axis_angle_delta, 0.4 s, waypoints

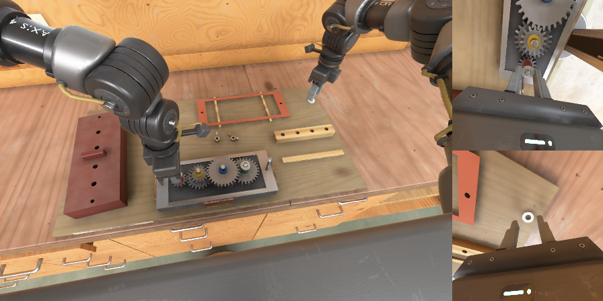R 646 -424 54, 0 0 -100, 61 -79 0, 38. L 372 76 105, 0 0 -100, -100 -1 0, 25. Base. Head -9 57. Camera 120 -11 568, 54 -9 -84, -16 -99 0

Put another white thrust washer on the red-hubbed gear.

right position: 0.0 0.0 0.0; rotation: 0.68 -0.18 0.72 0.3
left position: 0.0 0.0 -0.8; rotation: -0.70 -0.43 -0.58 0.2; gripper: 0.0
base: 0.0 0.0 0.0
